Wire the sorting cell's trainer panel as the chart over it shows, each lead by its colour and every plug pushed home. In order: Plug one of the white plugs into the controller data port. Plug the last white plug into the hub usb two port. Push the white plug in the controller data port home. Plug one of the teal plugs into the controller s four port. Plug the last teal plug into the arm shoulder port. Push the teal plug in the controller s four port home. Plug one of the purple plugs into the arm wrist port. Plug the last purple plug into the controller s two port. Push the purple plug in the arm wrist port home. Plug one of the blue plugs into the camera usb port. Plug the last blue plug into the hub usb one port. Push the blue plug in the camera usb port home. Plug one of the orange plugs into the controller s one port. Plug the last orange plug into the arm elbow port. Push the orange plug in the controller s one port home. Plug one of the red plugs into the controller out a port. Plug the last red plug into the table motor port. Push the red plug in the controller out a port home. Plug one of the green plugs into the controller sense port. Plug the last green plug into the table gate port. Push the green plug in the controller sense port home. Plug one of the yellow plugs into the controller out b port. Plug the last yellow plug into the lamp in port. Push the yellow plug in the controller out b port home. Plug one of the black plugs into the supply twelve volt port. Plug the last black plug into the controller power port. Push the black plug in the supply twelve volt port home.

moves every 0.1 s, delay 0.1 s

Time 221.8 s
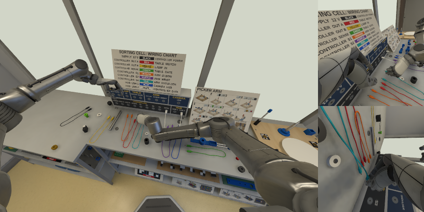C544 R472656379517564575402500522000t517539635i518560637m507548567r489546560e571604318 L432609386536590475423514438017t515472634i516426635m507453580r489457571e368562301

R492458463505504498500t504529488i506470486e492491507
R492459460506504497500t504532486i507467484e487494506
R492458462506504497500t504535484i507464481e483496505
R493456469506505497500t504535484e480493507 L498498499499499500500
R495454478506505497500t504535484e478489509 L495497500498499499500
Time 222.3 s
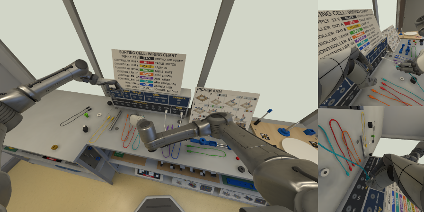C544 R468632360524555580404502528000t517539635i518559637m507549568r489547560e566599322 L431609386536590475423513437017t515472634i516426635m507453580r489457571e368562301

R497450491506505496500t504535484e479483511 L491497501496498499500
R499447502506506496500t504535484e481477513 L488496502495497498500
R500445509507506496500t504534484e483472514 L486496502494496498500
R501445511508506497500t504534484e484470514 L485496502494496498500
R501444511508505497500t504534484 L485495502494496498500
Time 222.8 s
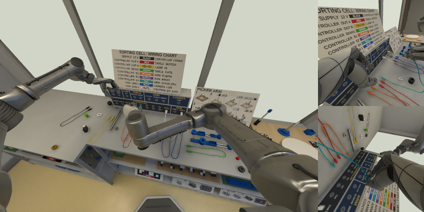C544 R468608361534545583407504536000t517539635i518559637m507549568r489547560e559590327 L425607387540586470427510433017t515472634i516426635m507453580r489457571e369562302

R501445512507505497500t504531486i506467483 L485495502494496498500
R501445512507506496500t503528488i505470485 L485495502494496498500
R502445512507506496500t504530487i506468484e485467509 L485495502494496499500
R502445512508505497500t503528488i505470486e490463509 L484495502494496499500
R502445513508505497500t503525490i504473488 L486496501494496498500
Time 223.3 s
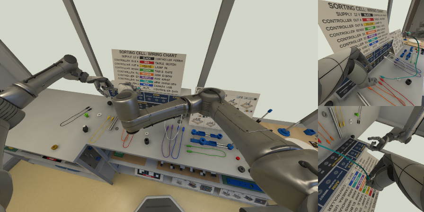C544 R468579367544532584411505545000t517539635i518559637m507549568r489547560e552574333 L417605389546581464432505427017t515472634i516426635m507453580r489457571e370561303

R502445513507505497500t503527489i505471487 L491498501494496498500
R501445514507505497500t503523491i504474489 L499501502495497499500
R501446517507505497500t504526489i505471486 L514507502497498500500
R500448519507505497500t504530487i506468484e491463502 L529513502498499500500
R500449521507504497500t504533485i507465482 L541518502499499500500e512511510
